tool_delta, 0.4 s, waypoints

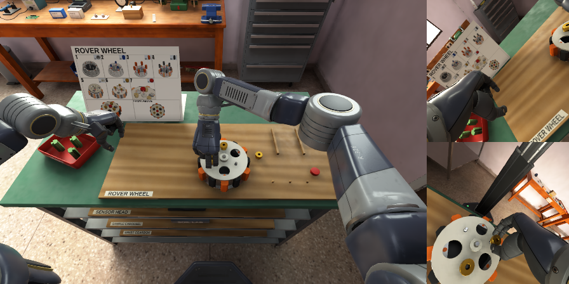R -1 527 342, 1 100 0, -8 0 -100, 18, tips 15 30 124, 24 62 125, 6 63 125, -10 43 55, -22 42 51. L -293 464 366, 0 100 0, -26 0 -96, 23, tips 15 -20 125, 15 -73 126, 7 -44 74, -10 -40 66, -21 -39 60. Base. Head 0 52. Camera 637, 0 79 61, 100 0 0

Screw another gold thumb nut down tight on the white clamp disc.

R499500507500500501485t502517494i499493498m500491496r500499500l500500500 L501500500500500500499t500500500i500500500m500501500r500500500l501500500 B500500500 E505498
